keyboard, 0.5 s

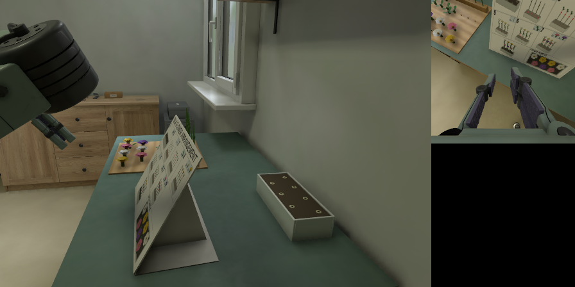R -393 213 688, 44 82 36, 63 0 -77, 30. Base. Camera 465, 1 31 95, 100 -2 0

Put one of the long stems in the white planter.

B 36 91 -4.4
